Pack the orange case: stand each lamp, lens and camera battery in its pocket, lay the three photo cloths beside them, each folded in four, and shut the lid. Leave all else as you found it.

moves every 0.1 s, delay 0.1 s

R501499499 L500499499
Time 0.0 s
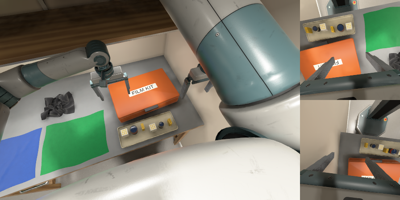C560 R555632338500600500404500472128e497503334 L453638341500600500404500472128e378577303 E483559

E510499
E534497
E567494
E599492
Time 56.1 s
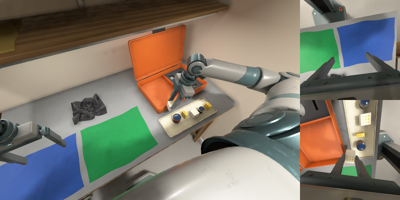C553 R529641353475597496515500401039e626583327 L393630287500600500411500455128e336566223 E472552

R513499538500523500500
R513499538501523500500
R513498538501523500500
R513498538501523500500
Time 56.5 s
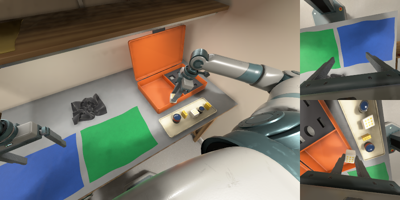C553 R534641366474597503487500401039e627581327 L393630286500600500411500455128e336566223 E472552

R514498537501523500500
R513499536501523500500
R513499536500523500500
R514499537500523500500
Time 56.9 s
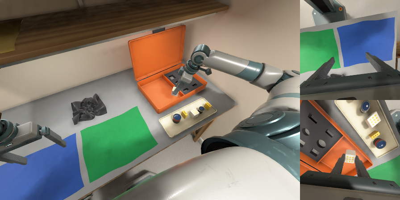C553 R538641379476597510461500408039e627581327 L393630286500600500411500455128e336566223 E472552

R514499537500523500500
R513499537501522500500
R511499538501521500500
R508501538501518500500
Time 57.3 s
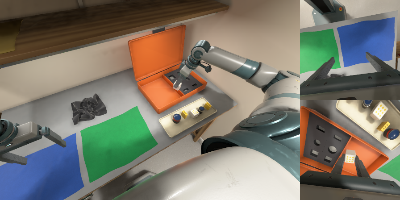C553 R543641392479597516437499422039e624583329 L393630286500600500411500455128e336566223 E472552

R504503539501515499500
R500505540500512499500 L500499499
R498505541501511500500
R497505542501510500500
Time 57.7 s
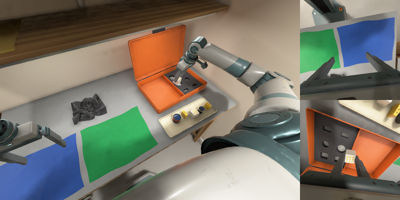C553 R545642406483597518425499434039e618587333 L393630286500600500411500455128e336566223 E472552

R496505542501509500500
R496506541501508499500
R496507538501508499500
R497508533501507499500
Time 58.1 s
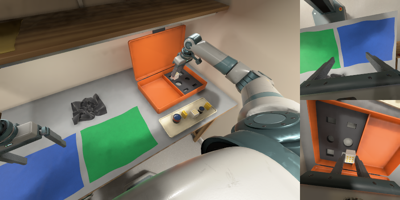C553 R544645419484597520419499442039e608591340 L393629286500600500411500455128e336566223 E472552

R497509527501505500500
R498510517501503500500
R499510509501502500500
R500508503
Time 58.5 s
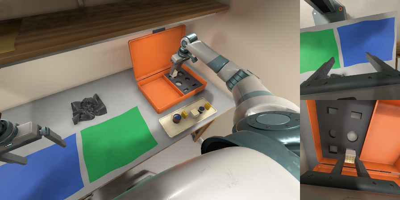C553 R543649430486597521415499448039e600593344 L393630286500600500411500455128e336566223 E472552

R500506501
hold
hold
hold
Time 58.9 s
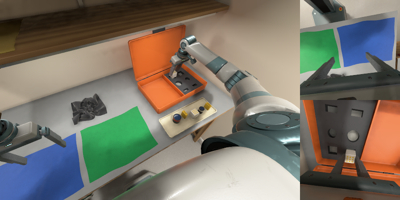C553 R543651431486597522414500449039e598595344 L393629286500600500411500455128e336566223 E472552

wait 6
R500499499
R500500499
R499502500
R499504500
R499506500
R499507500
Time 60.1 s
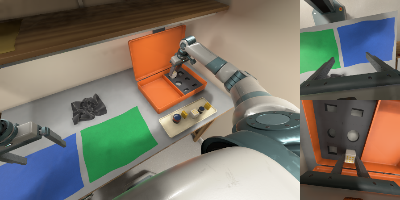C553 R543652431486597522414500448039e598595344 L393629286500600500411500455128e336566223 E472552

R499508499
R500508499
R500508499
R500508499
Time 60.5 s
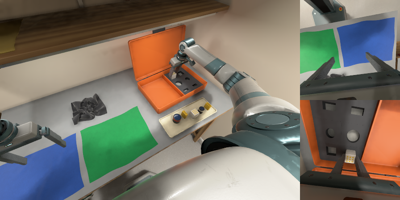C553 R543655431486597522414500448039e597596344 L393629286500600500411500455128e336566223 E472552

R500507499
hold
R500501499
hold
